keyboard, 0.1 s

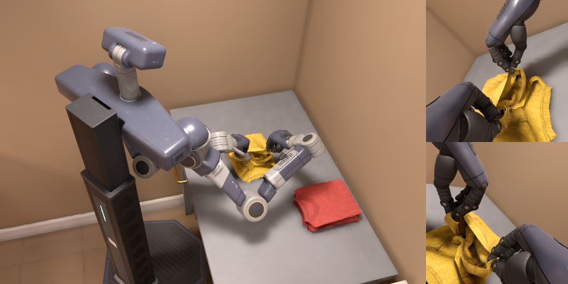R 240 1261 1139, -17 96 22, -57 -28 77, 0, tips 15 50 121, 23 55 126, 4 52 124, -13 50 122, -27 51 109. L 117 1261 1106, 8 99 10, -60 13 -79, 0, tips 11 -47 121, 18 -53 125, 4 -54 124, -13 -49 121, -27 -51 109. Base. Camera 2180, 0 73 68, 100 0 0

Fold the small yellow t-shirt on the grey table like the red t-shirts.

R> d1 f6 s3 L> d1 f4 s4
